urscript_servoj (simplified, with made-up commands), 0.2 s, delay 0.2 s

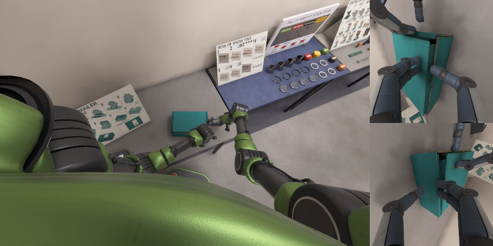R joints -5 17 53 10 -72 -103, 502 -63 79, -18 73 -65, -17 63 76, 23, tips 0 -23 145, 12 18 146, -12 18 146. L joints -43 -2 83 3 -83 56, 418 -2 89, 58 14 -80, -78 -20 -60, 18, tips 0 6 137, 12 -29 147, -12 -29 147. Torso joints 834. Base. Camera 84 17 1016, 38 9 -92, 24 -97 0
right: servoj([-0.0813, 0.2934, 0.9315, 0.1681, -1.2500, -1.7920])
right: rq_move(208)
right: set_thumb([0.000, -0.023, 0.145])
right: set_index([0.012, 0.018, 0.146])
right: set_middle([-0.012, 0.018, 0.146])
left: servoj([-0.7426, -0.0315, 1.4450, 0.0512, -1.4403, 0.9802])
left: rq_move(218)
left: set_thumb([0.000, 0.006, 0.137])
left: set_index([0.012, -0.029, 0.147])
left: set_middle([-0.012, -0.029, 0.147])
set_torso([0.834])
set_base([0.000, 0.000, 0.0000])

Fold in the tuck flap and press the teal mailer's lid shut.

right: servoj([-0.0810, 0.2711, 1.0278, 0.1423, -1.3254, -1.7663])
right: rq_move(217)
right: set_index([0.012, 0.016, 0.145])
right: set_middle([-0.012, 0.017, 0.145])
left: servoj([-0.7503, -0.0208, 1.3746, 0.0439, -1.3852, 0.9857])
left: rq_move(128)
left: set_thumb([0.000, 0.055, 0.147])
left: set_index([0.012, -0.027, 0.147])
left: set_middle([-0.012, -0.027, 0.146])
set_torso([0.832])
set_base([0.000, 0.000, -0.0002])
